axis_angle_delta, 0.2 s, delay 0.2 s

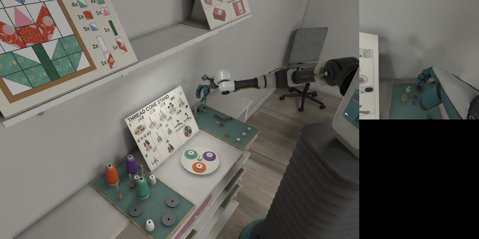R 406 -686 160, 30 7 -95, 21 -98 0, 32, tips 15 23 124, 24 70 125, 6 70 125, -10 40 66, -21 39 60. Base. Camera 750 516 941, -14 -78 -61, -99 17 1

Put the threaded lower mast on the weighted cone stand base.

position: 0.6 0.1 -4.2; rotation: 0.01 -0.11 -0.99 1.0; gripper: 3.2; thumb: 0.0 0.0 0.0; index: 0.0 0.0 0.0; middle: 0.0 0.0 0.0; ring: 0.0 0.0 0.0; little: 0.0 0.0 0.0
base: 0.0 0.0 0.0
